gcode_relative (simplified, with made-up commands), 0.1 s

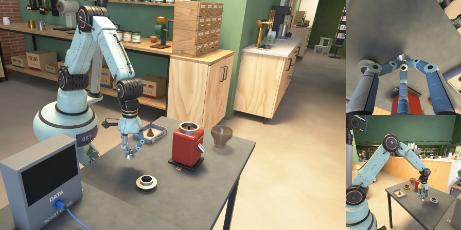R 446 -161 81, 0 0 -100, -20 98 0, 13, tips 0 -14 145, 13 7 145, -12 7 146. Base. Camera 1003 -848 626, -44 80 -40, 86 50 5

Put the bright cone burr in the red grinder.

G91 G1 X11.7 Y10.6 Z15.2 A-0.1 B-0.1 C0.5 S0.2
